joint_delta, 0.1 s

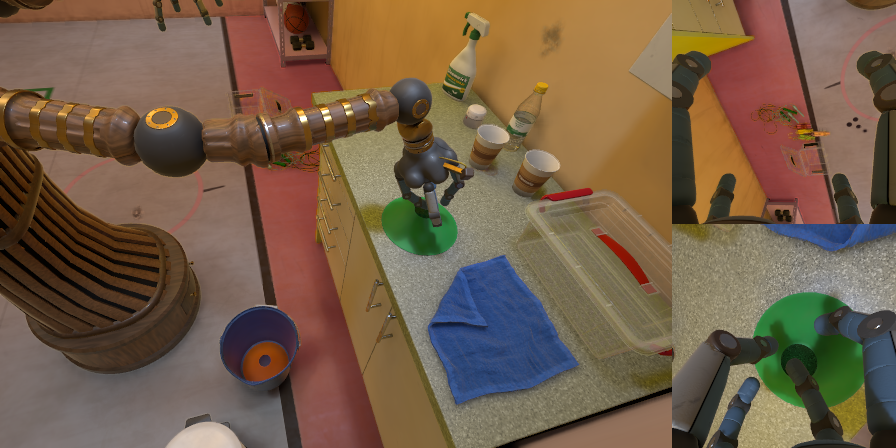R joints 33 89 -83 39 71 -71 -151, 1012 -490 998, 40 -16 -90, -84 33 -43, 20, tips 0 -23 179, 58 0 179, 0 17 179, -58 0 179. L joints -34 104 79 126 -97 -94 -67, 535 425 1093, 18 -7 -98, -89 -44 -14, 195, tips 0 110 179, 110 0 179, 0 -110 179, -110 0 179. Torso joints 262. Camera 569 -954 1607, 24 58 -78, 95 -30 7

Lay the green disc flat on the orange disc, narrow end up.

R474493505446502510470501t500500501i500500500m500500500r500500500
